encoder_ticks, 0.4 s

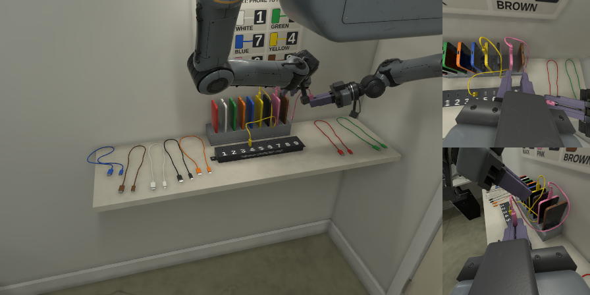R joints 5 32 -16 67 -66 22 -8, 419 -190 976, 27 91 -31, 96 -29 0, 7. L joints 29 5 -82 82 25 -65 48, 472 -112 1002, 66 -14 -74, -21 -98 0, 21. Torso joints 748. Base. Camera -553 434 1514, 80 -23 -56, -27 -96 1
2107,2415,1871,2812,1295,2298,1958,7,2377,2105,1120,2976,2334,1313,2594,21,748,0,0,2048

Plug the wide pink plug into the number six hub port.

2112,2405,1858,2777,1273,2303,1913,0,2313,2162,1257,3071,2074,1380,2551,21,748,0,0,2048
